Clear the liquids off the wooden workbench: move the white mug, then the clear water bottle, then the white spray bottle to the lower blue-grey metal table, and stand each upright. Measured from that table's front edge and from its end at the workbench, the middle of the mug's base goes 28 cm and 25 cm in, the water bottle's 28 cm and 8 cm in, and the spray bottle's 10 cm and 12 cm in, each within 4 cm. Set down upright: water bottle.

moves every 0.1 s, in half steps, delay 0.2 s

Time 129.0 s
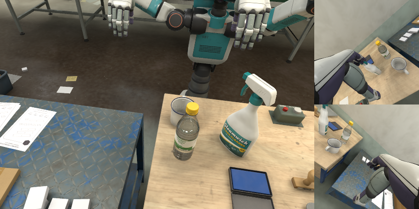C544 R475574430500600500485500401093t515490622i521603619m504605623r487605619l472601598e450561524 L558559388500600500515500599093t515510622i521397619m504395623r487394619l472398598e637542428

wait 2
R496502502500502498500
R490508502500508494500
R482512502498512492500
R478518502498516488500e490528506 L500498502
R474524502498520484500e488534508
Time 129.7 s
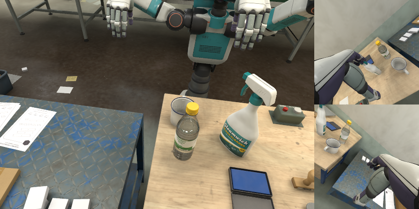C544 R474575430503600500481500402093t515490622i521603619m504605623r487605619l472601598e449562524 L558559388500600500515500599093t515510622i521397619m504395623r487394619l472398598e637542428

R472532500498522482500e486542504
R474538496500524480500
R478544490500526478500
R486548484500526476500
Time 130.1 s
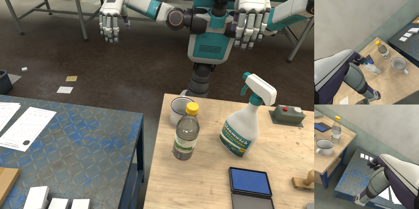C544 R468582430515599497467502406093t515490622i521603619m504605623r487605619l472601598e447570525 L558559388500600500515500599093t515510622i521397619m504395623r487394619l472398598e637542428

R494550478500526474500e484564474
R504552470500526474500e485564464
R517552460502524476500e487562452
R529548454504522478500e489558440
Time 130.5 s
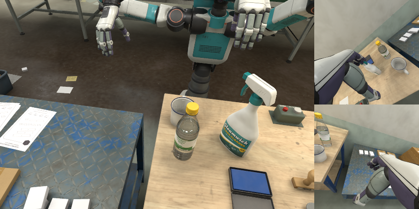C544 R466592426533594491450510414093t515490622i521603619m504605623r487605619l472601598e443584521 L558559388500600500515500599093t515510622i521397619m504395623r487394619l472398598e637542428

R541542447504520482500e495548430 Le502496502
R553534443502518486500e499536426
R567526437502518488500e505528412
R573520439502516492500e509518412
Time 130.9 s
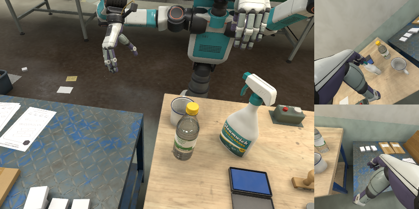C544 R474602415546588487439521424093t515490622i521603619m504605623r487605619l472601598e441596509 L558559388500600500515500599093t515510622i521397619m504395623r487394619l472398598e638541428

R575510443498514496500e515498416
R577502447496514500500e519486418
R579496453496512504500e523480418
R575492459494512506500e525470426
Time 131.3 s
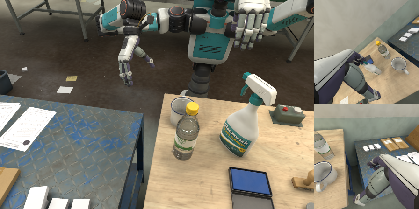C544 R490606401548585481431524431093t515490622i521603619m504605623r487605619l472601598e443600490 L558559388500600500515500599093t515510622i521397619m504395623r487394619l472398598e637542429

R569486463492512508500e527460434
R562484471490512510500e529462440
R556484475488510510500e529458450
R548484479488510510500e525460460
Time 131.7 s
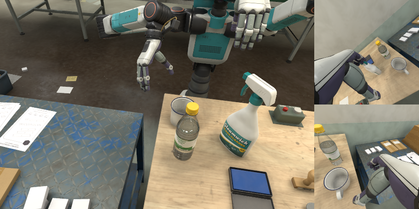C544 R504604393543587475425518437093t515490622i521603619m504605623r487605619l472601598e448593473 L558559388500600500515500599093t515510622i521397619m504395623r487394619l472398598e637542429

R538482483490508510500e525460466
R532484488490506510500e520464474
R524488492490506508500e518472482
R518490494492506504500e514480486
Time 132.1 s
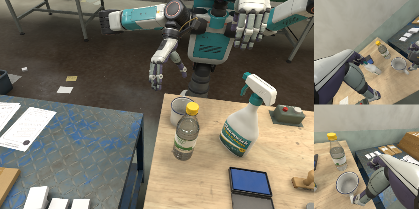C544 R515600387532587464419506442093t515490622i521603619m504605623r487605619l472601598e454584463 L558559388500600500515500599093t515510622i521397619m504395623r487394619l472398598e637542429

R512494498496504502500e510488490
R504496500e506492496
hold
hold
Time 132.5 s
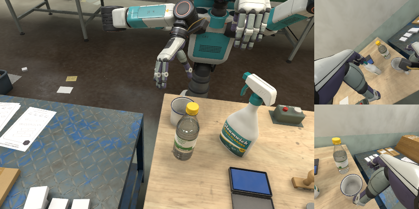C544 R519599386528586458417500445093t515490622i521603619m504605623r487605619l472601598e458579460 L558559388500600500515500599093t515510622i521397619m504395623r487394619l472398598e637541429

hold
hold
hold
R502504498
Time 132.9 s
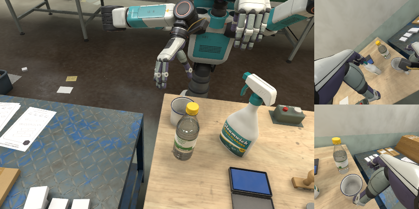C544 R519599386528587458417500445093t515490622i521603619m504605623r487605619l472601598e458579460 L558559388500600500515500599093t515510622i521397619m504395623r487394619l472398598e637542429

R504512494
R508524490
R512534486
R516542480
R518550476
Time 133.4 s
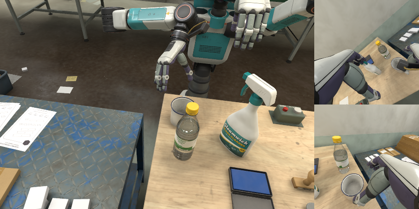C544 R519602384528587459417500445093t515490622i521603619m504605623r487605619l472601598e458580459 L558559388500600500515500599093t515510622i521397619m504395623r487394619l472398598e637542428

R518554474
R516552476e512516482
R516546480
R514536484
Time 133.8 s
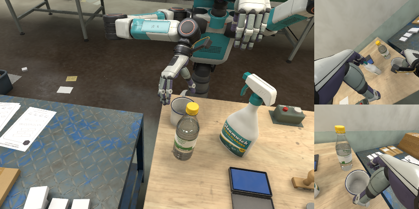C544 R523612379528587459417500445093t515490622i521603619m504605623r487605619l472601598e461585454 L558559388500600500515500599093t515510622i521397619m504395623r487394619l472398598e637542428

R508526490 L500498502
R504516494
R504506496
hold
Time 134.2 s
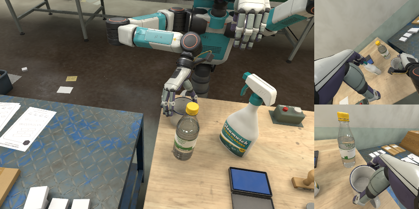C544 R525621375528587458417500445093t515490622i521603619m504605623r487605619l472601598e463588451 L558559389500600500515500599093t515510622i521397619m504395623r487394619l472398598e637542428

hold
hold
hold
R500500502
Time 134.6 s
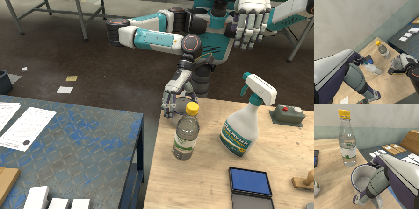C544 R526622375528587459417500444093t515490622i521603619m504605623r487605619l472601598e463589450 L558559388500600500515500599093t515510622i521397619m504395623r487394619l472398598e637542428

Rt500503500i500497501m500497500r500497500l500498501
Rt500505500i500496501m500495500r500495500l500497502
Ri500496501m500495500
Rt500505500i500501500m500495500r500496500
Rt500505500i500503499m500495500r500496500l500497501
